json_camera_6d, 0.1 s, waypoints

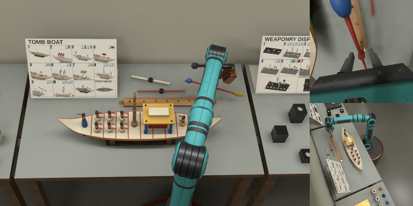R 255 -76 2018, -5 59 81, -4 -81 59, 44. Camera 1696, 5 -59 -81
{"arm": {"position": [0.255, -0.076, 2.018], "rotation": [-0.998, 0.004, -0.063, -0.040, -0.810, 0.585], "gripper": 0.044}}

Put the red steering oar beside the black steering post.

{"arm": {"position": [0.255, -0.076, 2.018], "rotation": [-0.998, 0.004, -0.063, -0.040, -0.810, 0.585], "gripper": 0.001}}
